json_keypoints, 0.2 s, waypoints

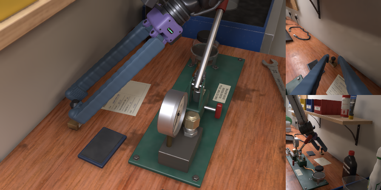R 94 -894 66, 49 -58 -65, -76 -65 0, 53. Camera 591 -503 587, -71 -31 -63, -40 92 0
{"arm": {"points": [35.7, -824.0, 144.4, 122.3, -870.1, 66.3, 66.7, -917.1, 66.3]}}

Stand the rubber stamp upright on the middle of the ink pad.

{"arm": {"points": [36.6, -824.1, 142.2, 123.6, -871.6, 65.3, 67.6, -918.2, 65.2]}}
